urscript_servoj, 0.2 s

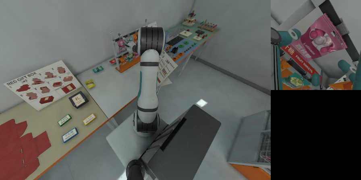R joints 44 30 101 -68 -47 136, 698 -374 319, 97 0 -24, 0 -100 0, 92, tips 0 -54 147, 113 -37 129, 32 44 146, -32 44 146, -113 -37 129. Torso joints 643. Base. Camera -5 135 799, 42 -39 -82, -68 -73 0
servoj([0.7609, 0.5252, 1.7587, -1.1807, -0.8124, 2.3724])
rq_move(107)
set_thumb([0.000, -0.054, 0.147])
set_index([0.113, -0.037, 0.129])
set_middle([0.032, 0.044, 0.146])
set_ring([-0.032, 0.044, 0.146])
set_little([-0.113, -0.037, 0.129])
set_torso([0.643])
set_base([0.000, 0.000, 0.0000])

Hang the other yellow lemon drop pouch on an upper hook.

servoj([0.7550, 0.4378, 1.8755, -1.1570, -0.7683, 2.3354])
rq_move(98)
set_thumb([0.000, -0.057, 0.147])
set_index([0.112, -0.037, 0.130])
set_middle([0.033, 0.046, 0.146])
set_ring([-0.034, 0.046, 0.146])
set_little([-0.112, -0.036, 0.129])
